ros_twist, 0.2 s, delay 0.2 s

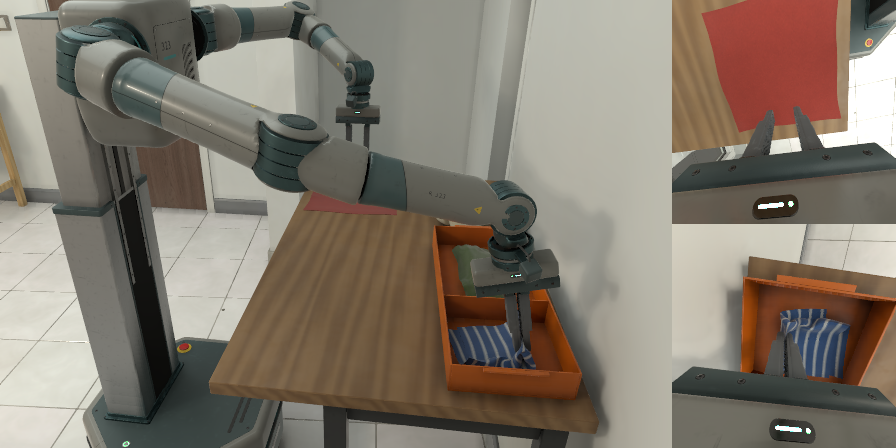R 852 -370 37, 23 -1 -97, -97 -3 -23, 3. L 488 390 81, 0 -5 -100, -100 0 0, 36. Base. Camera 639 -1117 625, -13 88 -45, 99 14 -1

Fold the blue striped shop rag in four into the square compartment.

right_twist: {linear: {x: -0.048, y: 0.005, z: 0.150}, angular: {x: 0.03, y: 0.04, z: -0.11}}
right_gripper: {position: 0.001}
left_twist: {linear: {x: 0.000, y: 0.000, z: 0.000}, angular: {x: 0.00, y: 0.00, z: 0.00}}
left_gripper: {position: 0.036}
cmd_vel: {linear: {x: 0.000, y: 0.000}, angular: {z: 0.00}}
